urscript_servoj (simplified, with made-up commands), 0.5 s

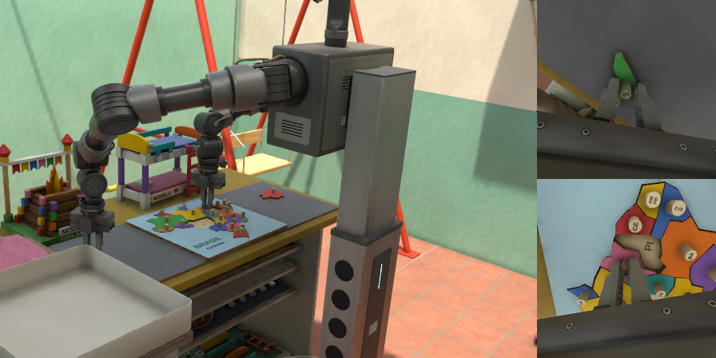R joints 71 -7 -107 63 -69 -11 49, 488 25 36, 0 1 -100, -93 -37 0, 11. L joints 77 58 -120 81 -48 -1 55, 454 515 31, 1 0 -100, -86 -50 0, 21. Torso joints 815. Base. Camera -889 1477 798, 58 -75 -31, -78 -63 7
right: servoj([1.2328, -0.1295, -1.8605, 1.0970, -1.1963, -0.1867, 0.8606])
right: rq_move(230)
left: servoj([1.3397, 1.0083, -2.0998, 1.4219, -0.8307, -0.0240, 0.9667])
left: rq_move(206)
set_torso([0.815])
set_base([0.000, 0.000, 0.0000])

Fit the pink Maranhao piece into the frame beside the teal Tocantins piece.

right: servoj([1.2334, -0.1392, -1.8626, 1.0812, -1.2032, -0.1788, 0.8578])
right: rq_move(207)
left: servoj([1.3392, 1.0084, -2.0998, 1.4202, -0.8299, -0.0228, 0.9654])
left: rq_move(255)
set_base([0.000, 0.000, 0.0003])
